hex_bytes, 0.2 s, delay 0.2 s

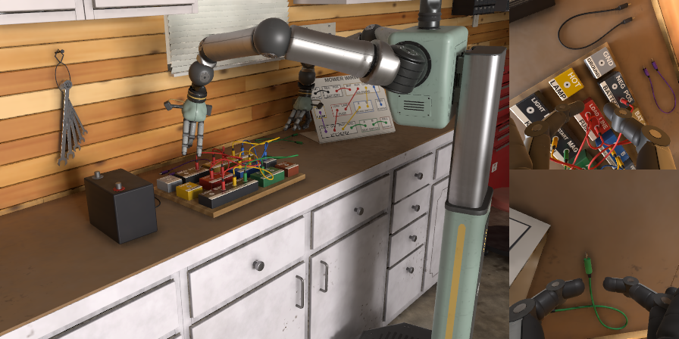R 194 589 2182, -11 98 -14, -58 -18 -80, 20, tips 0 -20 129, 23 102 129, 0 18 131, -23 96 135. L -224 458 1587, -25 95 16, -18 -21 96, 24, tips 0 21 145, 23 -103 129, 0 -20 147, -23 -103 129. Base. Camera 658, -1 33 94, 100 2 0

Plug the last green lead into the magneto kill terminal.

8047F780180A8157F4D6F800800800800800800800800800800800800800800800800800800CF7800800800800800800800800800800800800800800800
